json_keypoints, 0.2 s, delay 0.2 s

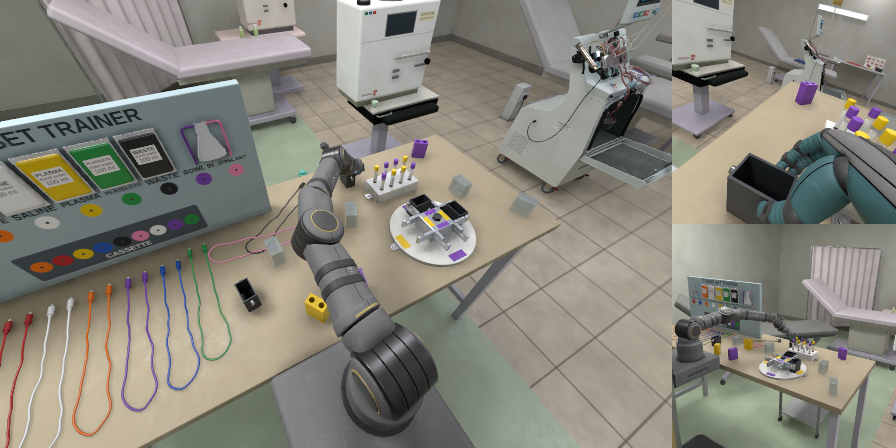R 676 -281 58, 48 -2 -87, -4 -100 0, 31, tips 13 18 104, 18 61 105, 3 61 105. Base. Camera 9 122 672, 58 -30 -76, -46 -89 0
{"arm": {"points": [618.3, -278.7, 163.1, 677.5, -255.2, 58.2, 675.4, -306.0, 58.0], "thumb": [12.9, 17.9, 104.2], "index": [17.9, 61.3, 105.2], "middle": [3.2, 61.4, 105.2]}, "base": [0.0, 0.0, 0.000]}

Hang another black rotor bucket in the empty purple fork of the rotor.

{"arm": {"points": [590.4, -293.8, 253.3, 646.7, -272.4, 148.0, 649.2, -308.2, 148.2], "thumb": [14.0, 33.8, 100.3], "index": [17.6, 50.7, 103.1], "middle": [3.6, 54.0, 103.3]}, "base": [0.0, 0.1, 0.000]}
